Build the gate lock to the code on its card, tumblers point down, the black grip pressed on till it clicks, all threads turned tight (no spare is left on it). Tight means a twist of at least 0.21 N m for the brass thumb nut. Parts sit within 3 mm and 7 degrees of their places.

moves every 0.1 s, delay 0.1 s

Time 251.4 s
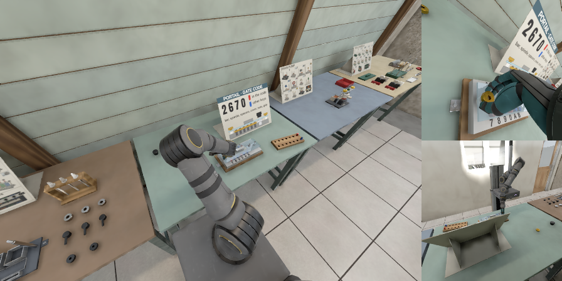C547 R520674379499600499537501593020t513521604i520554605m505554605e486568310

R503497500500576498500
R502498499499576499500e514512525
R501499498499577500500t500516496i499497499
R501499498499577501500
R500499498499577501500t502517496
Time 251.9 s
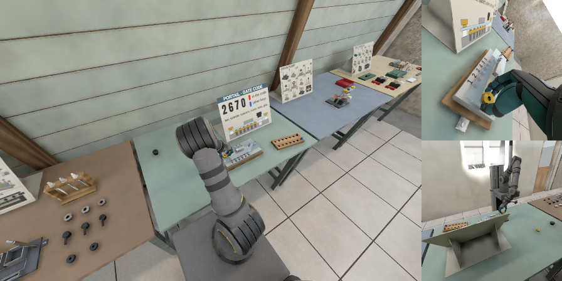C548 R521673379500600501599500516021t511520604i520552605m505553605e492572318

R500500499499576501500
R500500499499576501500
R500500499499576500500
R501500500499576500500t501515496i499494498m500492497
R501500500499574500500
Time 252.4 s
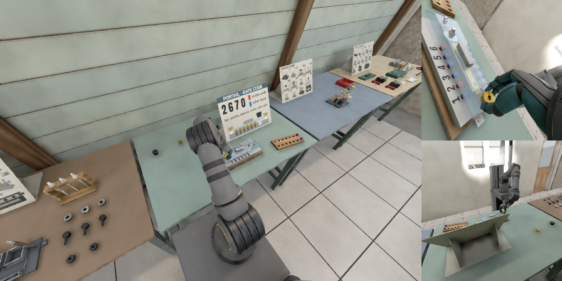C548 R520673379500600501565500424021t512521604i520554605m505555605e497586331

R501499500499565501500
R500499500500553501500
R500499501500534501500
hold
R500499501500507500500t501509498i499496499m501494498
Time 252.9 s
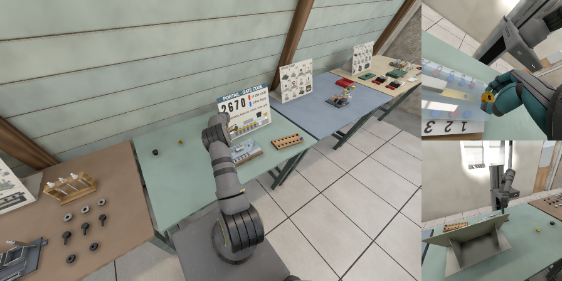C548 R520673379500600500495500400020t511521604i520554605m505555605e506592336

Rt501511497i499495499m501492497
Rt502512497i499494499
Rt502514496i499493498m499491496
Rt501507498i499497499m499495498
R501499501500499500500t499500500i499500500m499500500
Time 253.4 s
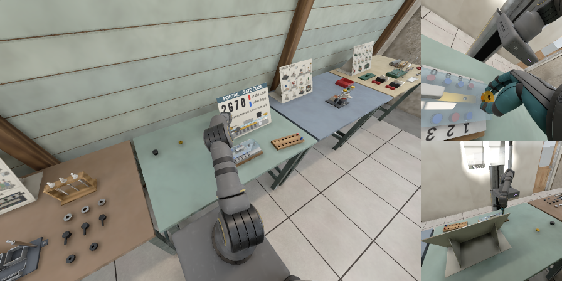C548 R520673379500600499491499400021t512521604i521554605m505555605e507592337

R501499501500494500500t500499500i500501500m501501500
R501499501500487500500t500498500i500502500m501502500
R501500500500475500500t500498500i500502500m501502500
R501500500500463500500t500497500i500503500m500502500
R500500500500450500500t500496500i500506500m500506499
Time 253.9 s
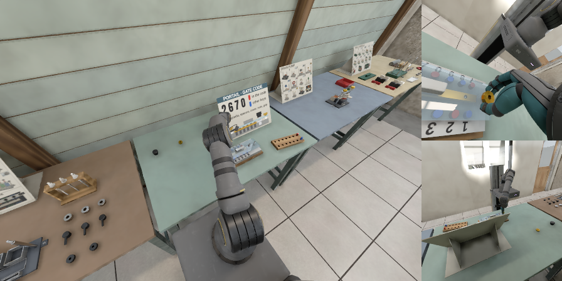C548 R521673379500600500506500400026t512519604i520557605m506559606e504592336

R500499500500439500500t501496500
R500499500500431500500m500504500
R500499500500427500500e474464470
R500499500500425500500
R499499500500425500500m500499500
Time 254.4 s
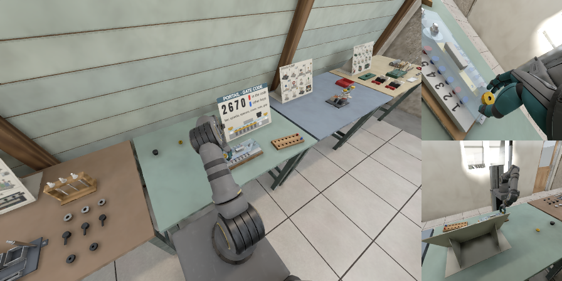C548 R521673379500600500578500438036t512515604i520563605m506564605e494581327

R499499500500424500500
R499499500500425500500
R499500500500425500500
R499500499500425500500
R499501499500425500500
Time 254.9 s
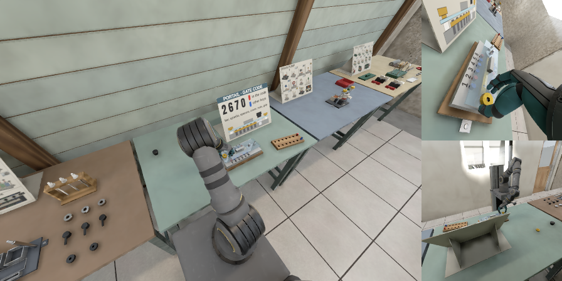C547 R521673380500600500594500533036t513515604i520563605m506563605e491568314

R499502497500425501500
R498502496499425501500t500501501
R498500496499425501500
R498497498500425501500e483532518
R500497500501425501500
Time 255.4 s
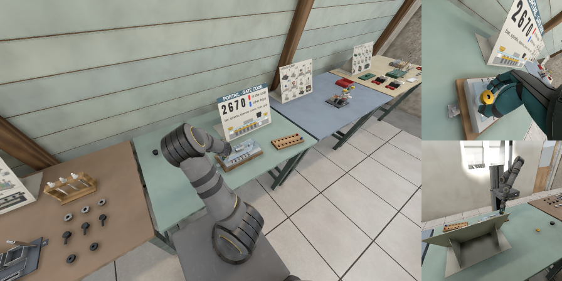C547 R521674379500600499523501597035t513515605i520563605m506563605e481573311

R501498500501425501500e520524540
R502499500501425501500
R502499500500425502500
R502500500500425502500e533529539
R502499500499431502500
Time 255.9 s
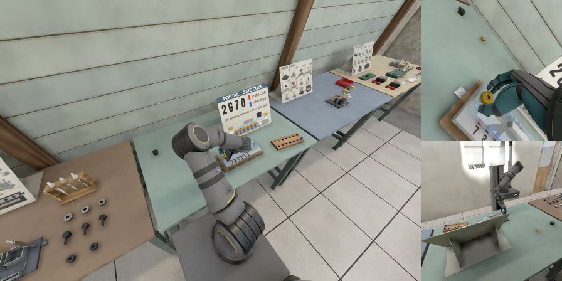C547 R520673379501600500430501571035t513515605i520563605m506563605e490582326

R502500499499441501500
R502500499499457501500
R501500499500475501500
R501500500500488501500
hold
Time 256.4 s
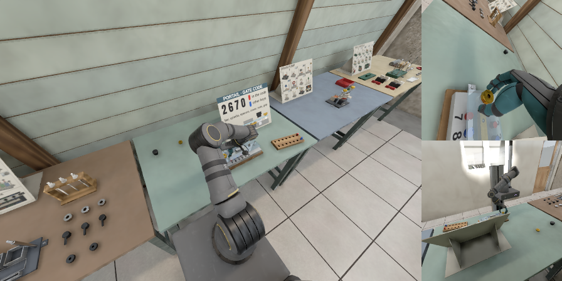C548 R520673379500600500401500513035t513515605i520563605m506563605e496589332

hold
hold
R499499500500501500500t500504499i500497500m500497500
R498499500500502500500t500506499i500495500m500495500
Rm500495500
R499499500500504500500t500504500i500495500m500495500
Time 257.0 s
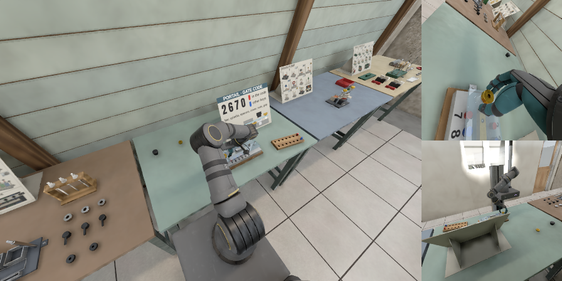C548 R520673379499600500401499512028t513519604i520560605m506560605e496589332

R500500499500509500500t500503500i500495500m500495500
R500500499500518500500t500498500i500495500m500495500
R500500500500531499500t500502499i499498499m500498499
R501500500500543499500t501509498i499497499m499496498e483484484
R501500500500553499500t502516496i498495498m499494497
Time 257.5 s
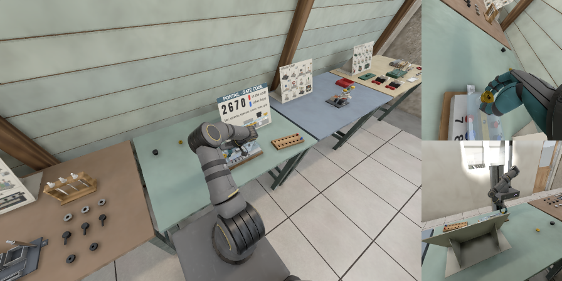C548 R520673379500600500405500532024t513520604i520556605m506557606e494586329

R501499500500559500500t502516496i499494498m499493497
R500499500500562500500t502515496i499493498m500492497e473479468
R500499500500564500500i499492498
R500499500500564500500
R500499500500564500500e474484462
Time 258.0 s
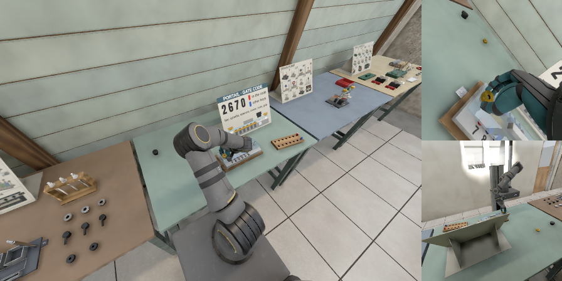C547 R520673379500600500457500590021t513522604i520555605m505555605e484578318

R501499499500564500500
R501500499500564500500
R501501499500565499500
R501500500500564499500
R500498501500561498500
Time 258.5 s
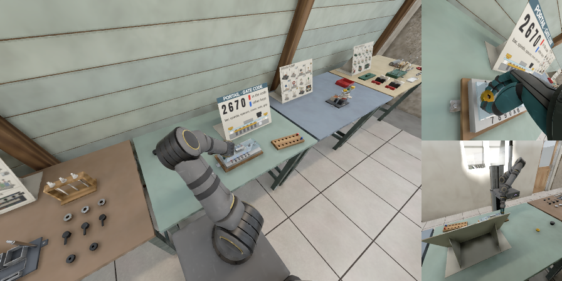C547 R520673379499600499541501591020t513523604i521556605m505556605e485568309

R500497502500558499500
R500498501500551499500
R500499500499545500500
R500499500499540500500
R500499500499538500500
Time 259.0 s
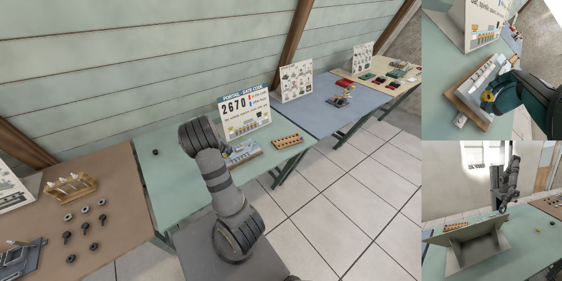C548 R520673379500600500591500541020t513522604i521555605m505555605e493567315

R500499500500537500500
R500499500500537500500
R500499500500537500500
R500499500500537500500
R500499500500536500500
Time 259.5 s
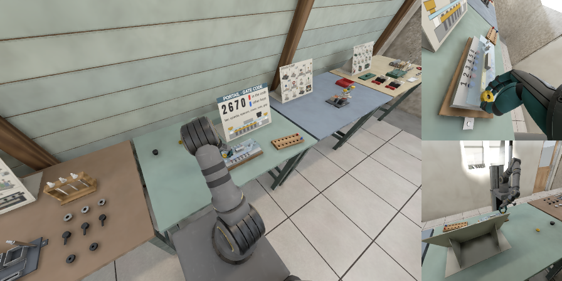C548 R520673378500600500600500492020t513522604i521555605m505555605e493574321

R500499500500536500500
R501499500499536500500
R501499500499537500500
R501499500499537500500
R501499500500537500500
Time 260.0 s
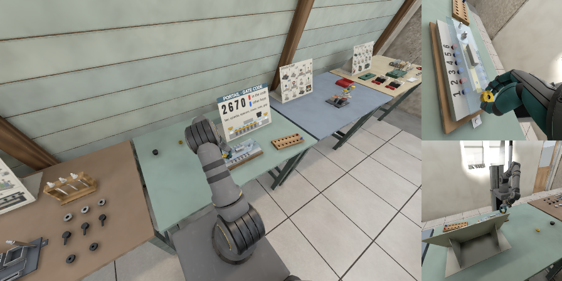C548 R520673379500600500584500445020t512522604i521555605m505555605e495581328

R501499500500537500500
R501499500500537500500
R501499500500537500500
R500499500500535500500
R500499500500526500500
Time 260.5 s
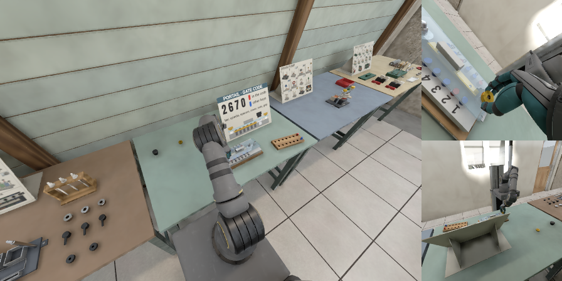C548 R520673379500600500547500412020t511522604i521555605m505555605e500588333

hold
Rt505515496
hold
hold
Rt507515496
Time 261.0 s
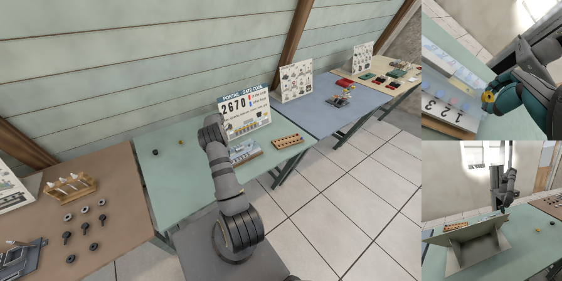C548 R520673379500600500531500405020t510522604i521555605m506556605e502590334

hold
R500498499
hold
R500500500
hold
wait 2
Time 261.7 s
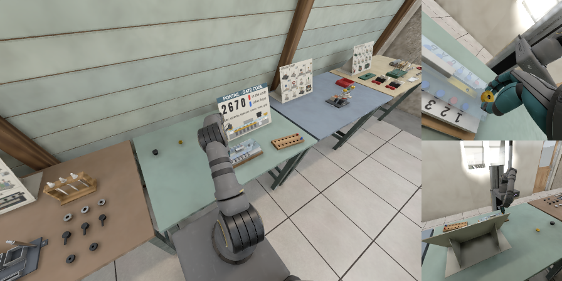C548 R520673379500600500531500405020t511522604i521555605m506556605e502590334

hold
R501499500500499500500t504510498i499496499m500496499
R501499500500498500500t501502500i500499500m500499500
R501499500500491500500t500499500i500501500m500501500
R501499500500483500500t500499500i500502500m500501500
R501499500500471500500t500498500i500502500m500502500
R501499500500462500500t500498500i500503500m500503500
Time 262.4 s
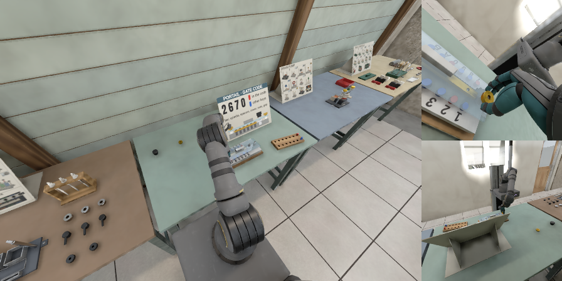C548 R520673379500600500541500409024t511520604i521556605m506557605e500588333

R500499500500455500500t501495500i500506500m500506500
R500499500500453500500t502495500
R500499500500454500500i499504500
R500499500500458500500t501499500
R499500500500470500500
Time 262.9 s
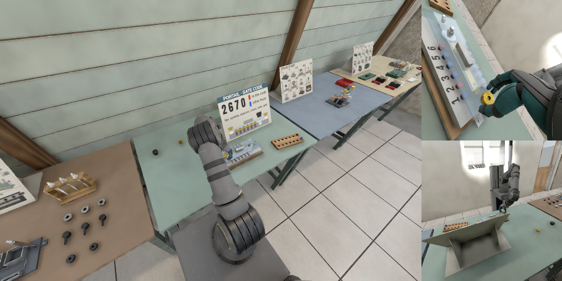C548 R521673379499600500585500447036t512515604i520562605m506563605e494580326

hold
R500500500
hold
hold
hold
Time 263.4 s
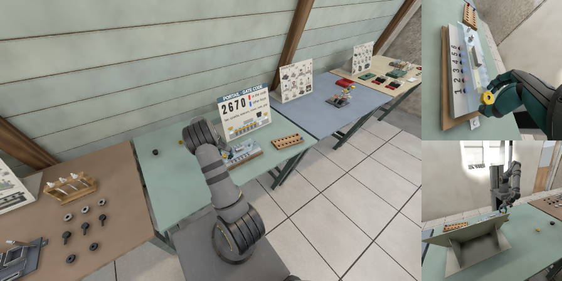C548 R520673379500600500594500465035t513515604i520563605m506564605e493578324

hold
hold
R501500501
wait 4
R500500500t500505500i500495500m500495500
R500500499500501500500
Rt500505500i500495500m500495500
R500500499500502500500t500504500i500495500m500494500
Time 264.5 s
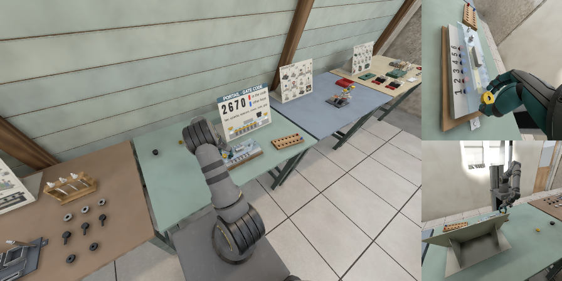C548 R521673379500600500594500465028t513519604i520559605m506560605e493578324

R500500500500502500500t500499500i500495500m500494500
R500500500500503500500i500495500m500494500
R500500500500507500500m500499500
R500500500500511500500t501513498i499496499m500495498
R500500501500514500500t502524493i498490496m499489495
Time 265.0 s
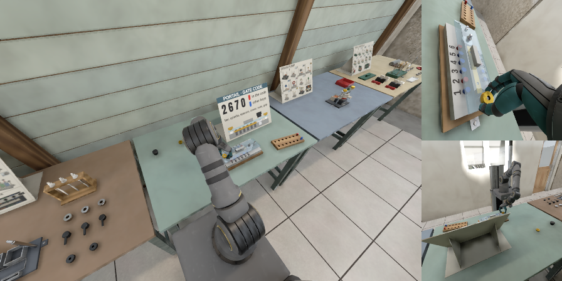C547 R520673379500600500592500460024t513518604i520554606m506555606e493579325

R500500500500516500500t503532488i498486494m499485492
R500499500500517500500t503529488i498486494
R500499500500517500500t504530488i498485494m499484492
R500499500500517500500i497485495m499484493
R500499500500517500500
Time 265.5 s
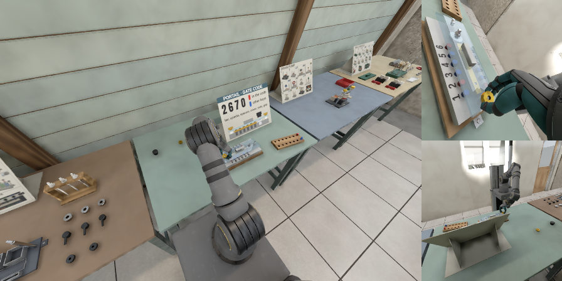C548 R520673379500600500581500442019t511522604i521553605m505554605e494582328

R500499500500517500500
R500499500500517500500
R500500499500516500500
R500500499500517500500t509529488
R499499499500517500500
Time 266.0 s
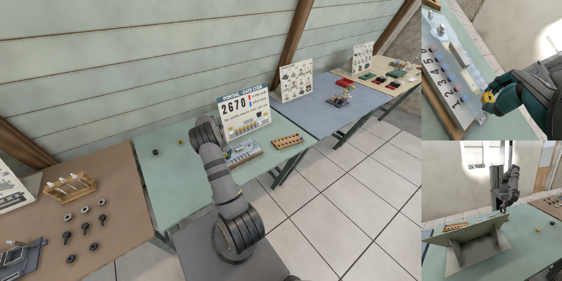C548 R521673379500600500566500425019t508522604i520552605m505555605e496585330

R500499499500517500500
R500499500500517500500
R500500500500516500500t511529488
R500500500500514501500
R499499500500511501500
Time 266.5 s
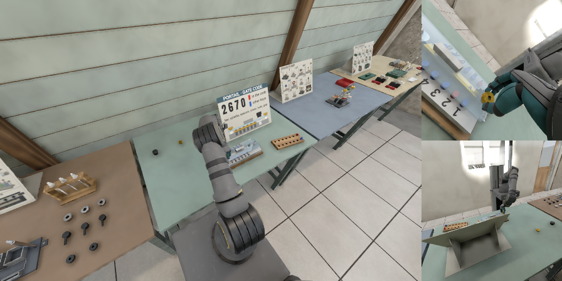C548 R521673379500600500548500412019t508522604i520552605m505555605e499588333

R499499500500508501500
R499499500500507500500
R499499500500506500500t512530488i497485494m499483492
R499500500500506500500
R500500500500506500500
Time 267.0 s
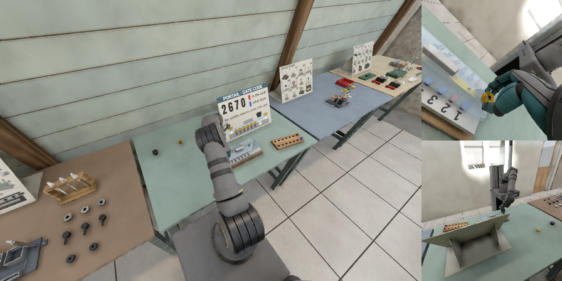C548 R520673379500600500539500408019t509522604i520552605m505555605e500589334

R499500500500506500500
R499499500500506500500
R499499500500506500500
R499499500500506500500
R499500500500507500500t512530488
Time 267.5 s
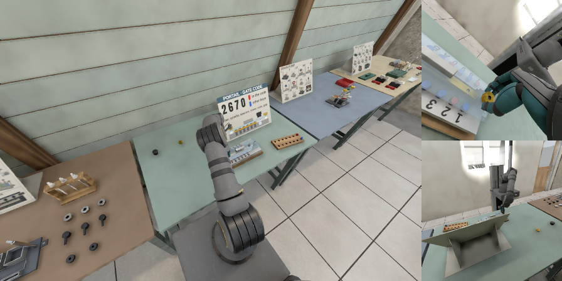C548 R520673379500600500533500405019t510522604i520552605m504554605e501590334

R499500500500507500500
R499500500500506500500
R499499500500506500500
R499499500500506500500
R499499500500507501500
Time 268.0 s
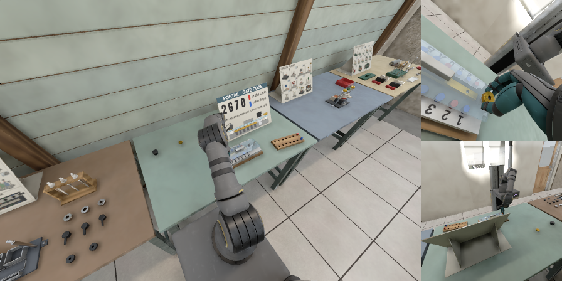C548 R520673379500600499526499403019t510522604i520552605m504555605e502591335

R499500500500507501500
R499500500500507500500t513530487
R498500500500506500500t507529488
R496499501501506500500t497520491i498487494m501482491
R496499503501505500500t492505498i499491496m501487494
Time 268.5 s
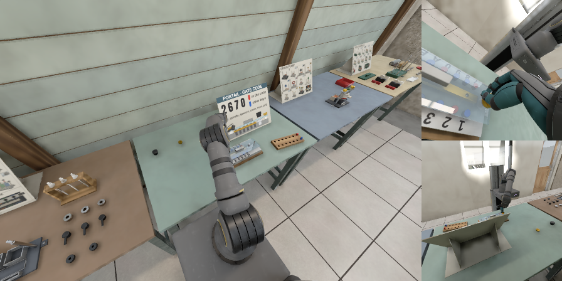C547 R521673378500600499517499401000t525544596i519548604m504551604e503591336

R496499504501505501500
R496499504501506501500m498488494
R496499504501509501500t492508497i499487496m498484494
R496499504501512500500m499484493
R496499504500514500500i498487495m499483493
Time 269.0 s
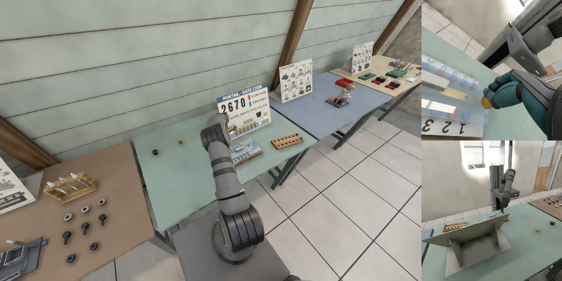C547 R521673378500600499508499400000t524544597i520547604m504551605e504591336

R496500505500516500500t492511495i497486495m499482492
R496500505500517500500t492512494i497486494e503506503
R496500504501517500500i497486494m499481491e495508502
R496501504501517500500t493513493i496485494m495480491e488512501
R497501505501515500500t492514493e484515500
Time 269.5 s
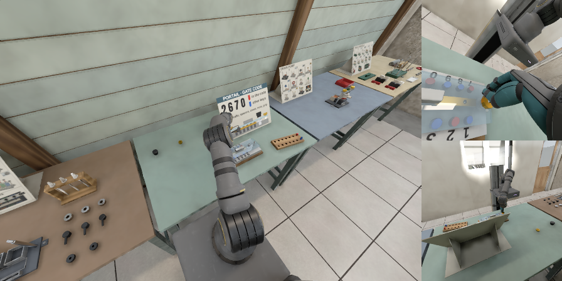C547 R521673378500600499486499401000t525542599i521546605m510551606e505593337

R497500505501511500500e487513501
Rt492515492m495480490
R497501506i493485493m495479490
hold
Rm496478489
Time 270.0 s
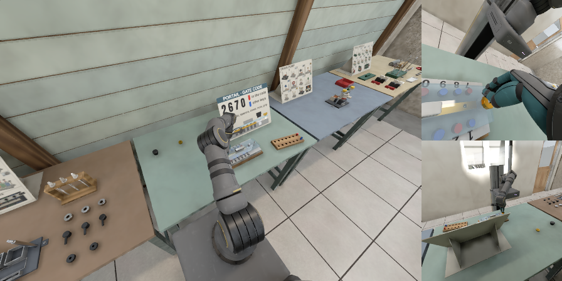C547 R521673378500600499475499403000t524543599i521547606m507551607e501596337

Ri496483492
R499501502500500500500
hold
hold
hold
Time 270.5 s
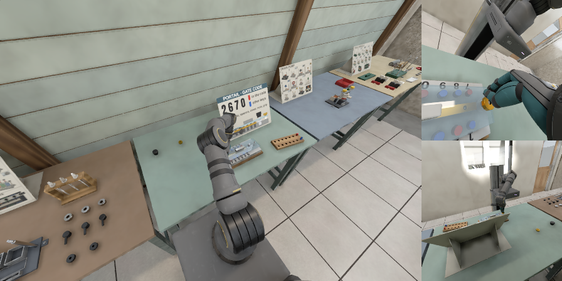C547 R521673377500600498475498403000t522543599i519547606m507549607e501596337

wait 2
Rt496511494i498485494m497484491
Rt493495501i500499499m499496496
Rt491477504i501513500m499510498
Rt491470505i500517501m499514499
Rt490468505i501515501m499516499
Rt488466505i500509500m499510500
Rt487467503m499504500
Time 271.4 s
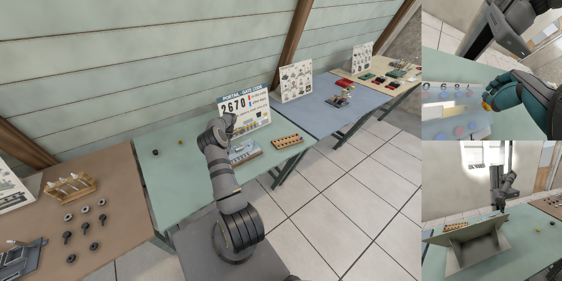C547 R522673377501600498474498403021t521529601i521563607m506563605e501596337

Rt488477500m499500500
Rt499499500m500499500
Rt503509501
Rt505512501i500499499
hold
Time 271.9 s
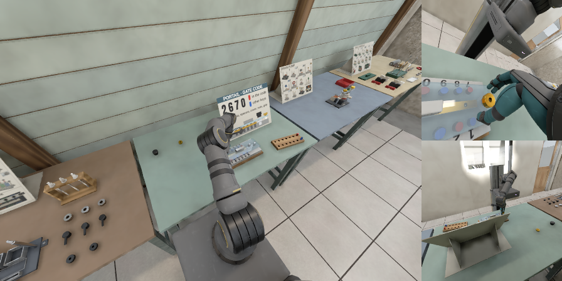C548 R521673378500600499475499403044t511509604i520565606m505565605e502596337

Rt501504500
hold
R499497501
R498494503501500501500
R497490504
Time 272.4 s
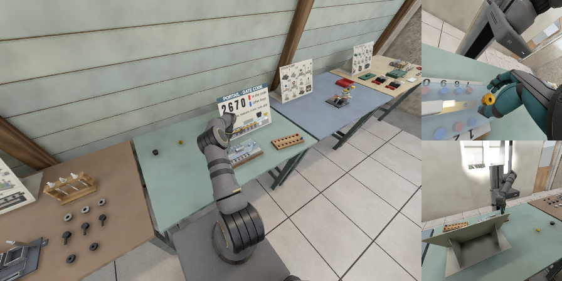C548 R521673378500600499475499403038t513514604i520564605m506565605e502596336

R498487503
R499488502
hold
hold
hold
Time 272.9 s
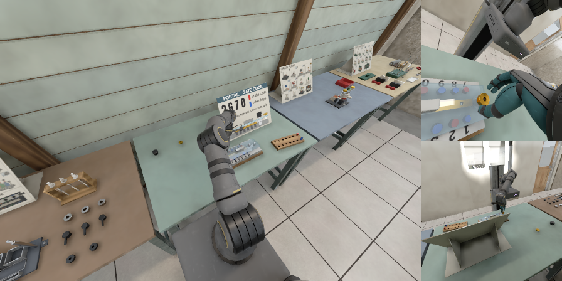C548 R520669379500600499475499403038t513514604i520564605m506565605e502594336

hold
R500504500501500500500
R500508499
R500512499501500499500
R500512499
hold
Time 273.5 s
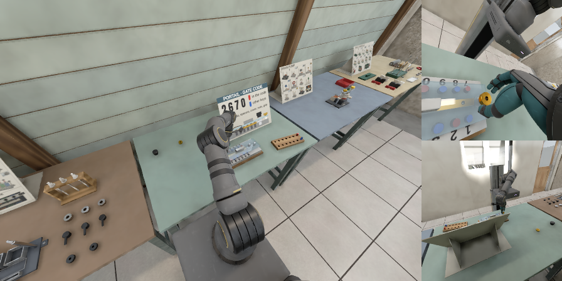C548 R520672379500600500475500403038t513514604i520564605m506564605e501595336

R500505500
hold
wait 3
Rt500502500i500499500m500499500
R500499500500498500500t501508499i499496500m500496499
R500499500500491500500t500502500i500499500m500499500
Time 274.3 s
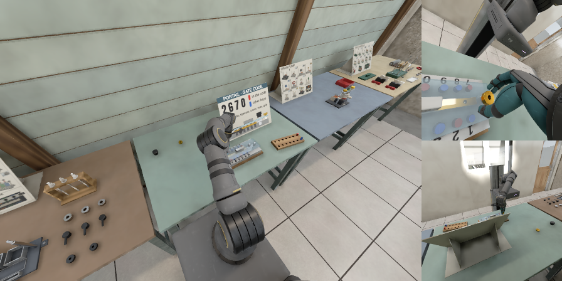C548 R520673379500600500475501403036t513515604i520564605m506564605e501596336

R500499500500482500500t500499500
R500500500500469500500
R500500500500457500500i500501500
R500500500500447500500
R500499500500441500500
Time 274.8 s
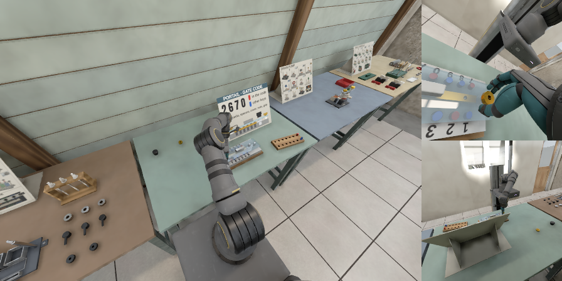C548 R520673379500600501508501400035t513515604i520563605m506563605e496595334

R500499500500437499500
R500498500500435499500
R500499500500435499500
R500499500500436499500
R500499500500442499500
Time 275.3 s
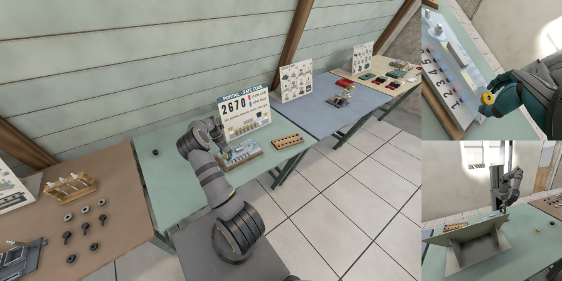C548 R521673379499600501580501439035t513515604i520563605m506563605e484587324

R500499500500451499500
R500499500500467499500
R500500500500482499500
hold
R500500500
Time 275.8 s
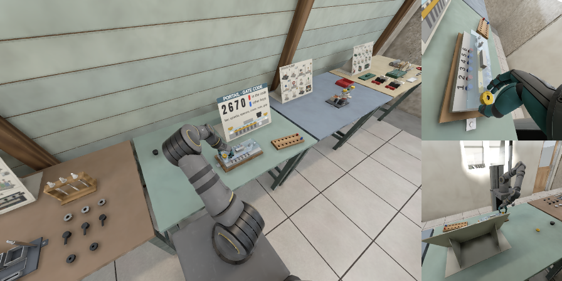C547 R520673379500600501599500488035t513515604i520563605m506563605e480580317

hold
hold
R500500501t500505500i500496500m500495500
R500500501500501500500
R500500501500502500500i500496500
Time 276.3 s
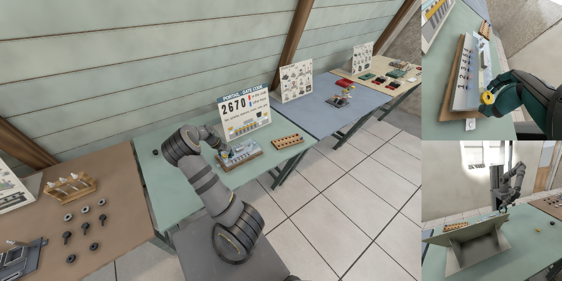C548 R520673379500600501599500489030t513518604i520560605m506560605e480580317

Rt500504500i500496500m500495500
R500500501500502500500i500496500m500495500
R501500501500503500500t500499500i500496500m500495500
R501500501500507500500i500495500m499500500
R500500500500511500500t501505499i500498500m500497499
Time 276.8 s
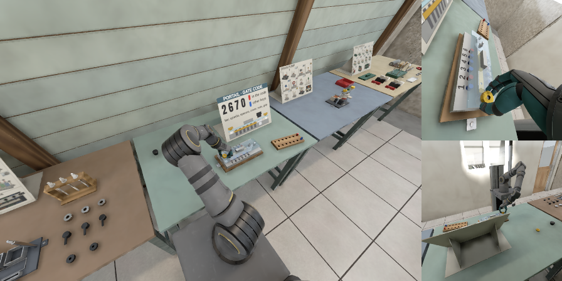C547 R520673379500600501599500485024t512519604i520556605m505556606e480581317

R500500500500514500500t502518495i499494498m500493497
R500500500500516501500t503524493i499492497m500489496
R500500500500517500500
R501499500500517501500t504523493i498490497m499488495
R501499500500517500500t505525491i498489496m499487494
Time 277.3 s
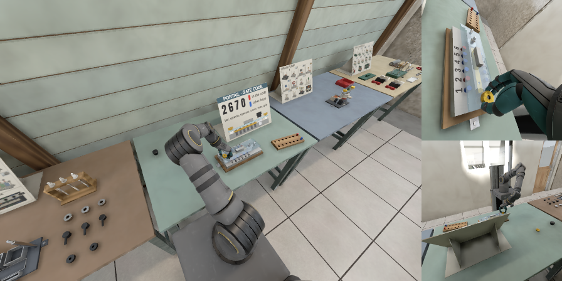C548 R520673379500600501594500465021t510522604i520555605m506555605e481584320

R501499500500517500500t507528489i498487496m499485493
R500499500500517500500t508529488m499484493
R500499500500516500500
R500500500500514500500t509529488
R500500499500510501500
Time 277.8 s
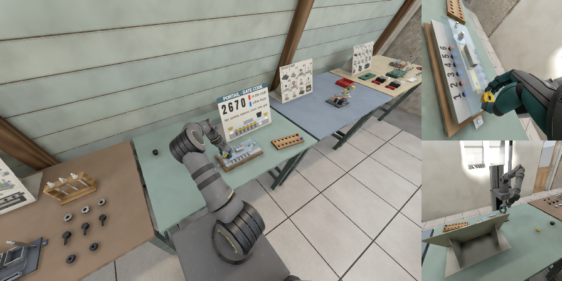C548 R520673379501600501584500446019t510523604i521553605m507556606e483587324

R500500499500508501500
R500500499500506501500
R500500499500506500500t509529488i497489496m497482492
R500500499500506500500
R500499499500506500500
